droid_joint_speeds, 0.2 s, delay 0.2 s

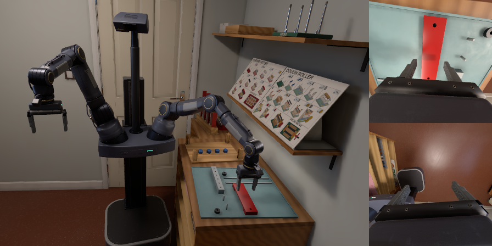R joints -11 1 -29 93 -19 81 -16, 363 -399 349, 0 0 -100, 0 -100 0, 110. L joints 24 59 -5 48 -15 65 -31, 593 472 76, 1 0 -100, -19 -98 0, 70. Torso joints 575. Base. Camera 1384 -135 772, -88 29 -37, 29 95 7

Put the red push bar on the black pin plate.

[0.00, 0.00, 0.00, 0.00, 0.00, 0.00, 0.00, 0.00, 0.01, 0.07, 0.00, -0.04, 0.00, -0.03, 0.00, 0.36, 0.000, 0.000, 0.000, 0.00]
